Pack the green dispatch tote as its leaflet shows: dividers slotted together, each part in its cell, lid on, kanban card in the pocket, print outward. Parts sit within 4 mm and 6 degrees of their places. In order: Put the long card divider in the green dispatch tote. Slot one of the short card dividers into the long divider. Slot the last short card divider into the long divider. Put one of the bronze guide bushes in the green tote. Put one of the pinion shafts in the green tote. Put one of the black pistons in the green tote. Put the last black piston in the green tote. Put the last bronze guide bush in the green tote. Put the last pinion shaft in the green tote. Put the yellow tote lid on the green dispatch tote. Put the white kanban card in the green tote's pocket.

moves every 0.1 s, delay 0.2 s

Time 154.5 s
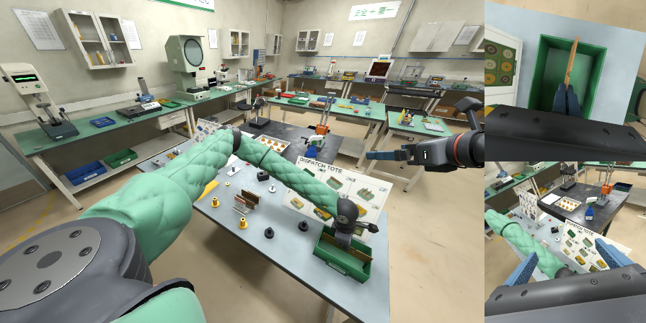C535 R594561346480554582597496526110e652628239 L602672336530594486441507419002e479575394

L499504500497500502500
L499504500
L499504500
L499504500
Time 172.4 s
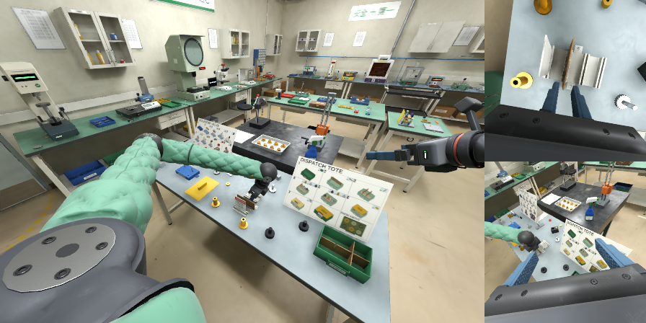C535 R595561346480554582597496526110e654628239 L508667400475595518558500582024e400582388

hold
L499500499
L497510501
L494522503
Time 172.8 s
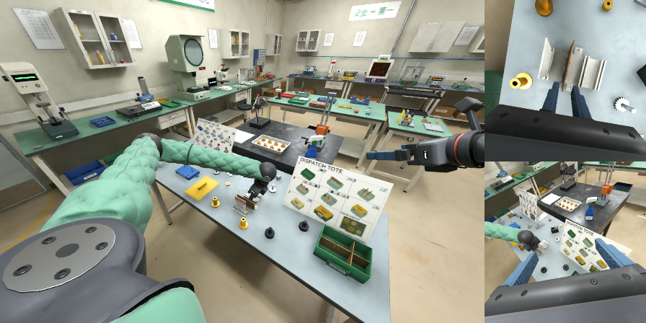C535 R595561346480554582597496526110e654628239 L508667400474595518558500582024e399582388

L493527503
L493524504
L495519502
L496514502
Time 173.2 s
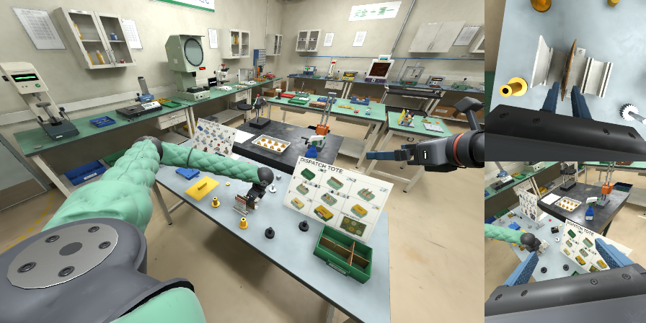C535 R595561346480554582597496526110e654628239 L505676402474595518558500582024e399585387

L498507500
hold
hold
L500498499500500500476
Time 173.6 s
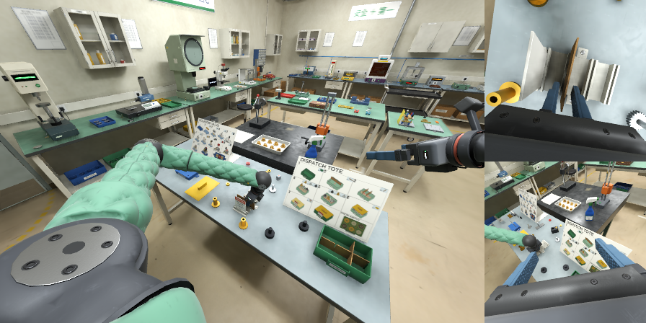C535 R595561346480554582597496526110e654628239 L504681403474595518558500582024e398587386

hold
hold
hold
L500496498
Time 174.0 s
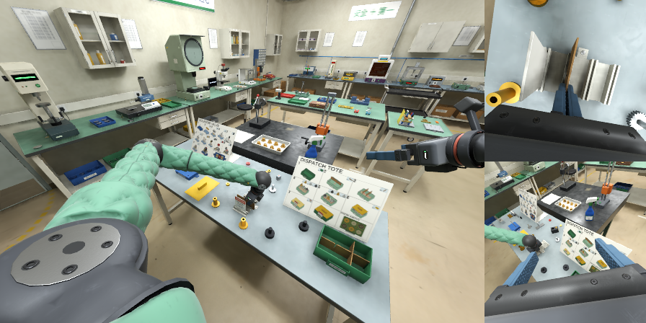C535 R595561346480554582597496526110e654628239 L504681403474595518558500582002e398587386

L500484498e503493503
L501468498
L507456494500503500500
L515454488500507500500
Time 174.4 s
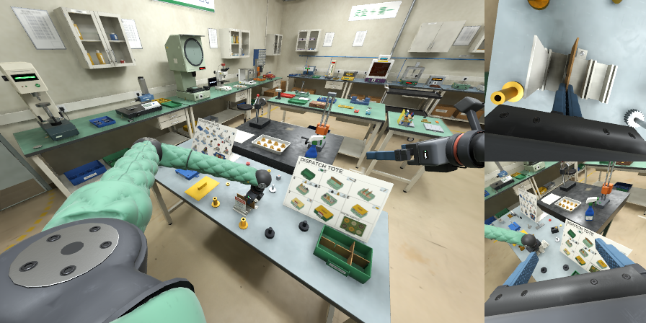C535 R595561346480554582597496526110e654628238 L504677403475595518558500582002e398586386

L525464481500513500500
L533478476500517500500e529496511
L536490473500518501500
L537495472500518500500
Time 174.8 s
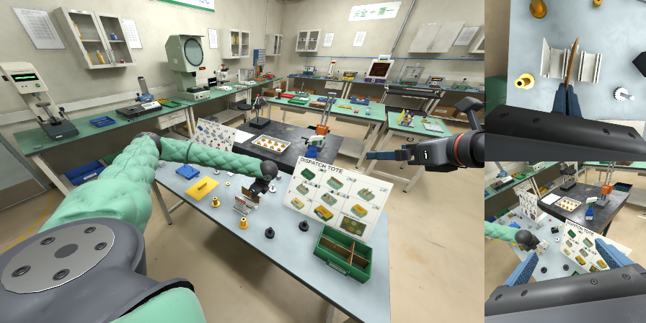C535 R595561346480554582597496526110e654628239 L511662397478595521568500573002e399581388

L536499473500518500500
L535499473500518500500
L536498472500519500500e538504508
L536498472500519500500e539503507
